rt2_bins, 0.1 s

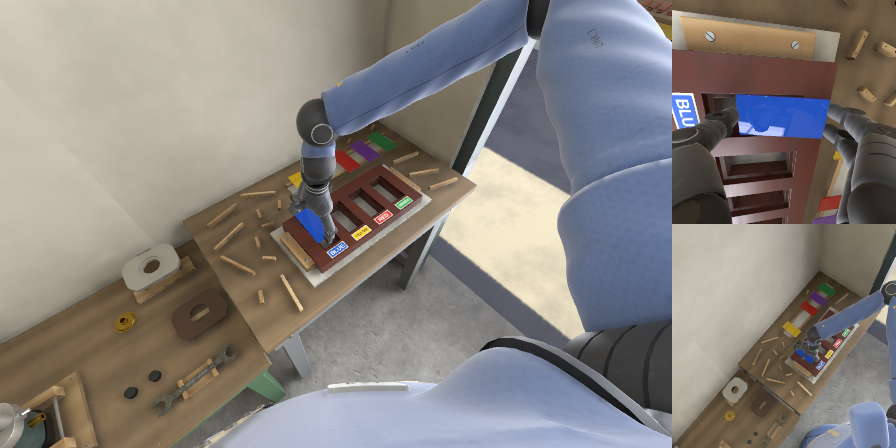R 651 -73 58, 15 8 -99, 88 44 17, 114, tips 0 -71 177, 15 65 178, -15 65 178. Base. Head -13 53. Camera 129 -22 745, 58 -13 -80, -23 -97 0

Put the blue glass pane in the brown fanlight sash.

0 128 128 128 128 128 128 89 128 127 128 128 128 128 128 128 128 128 128 128 128 128
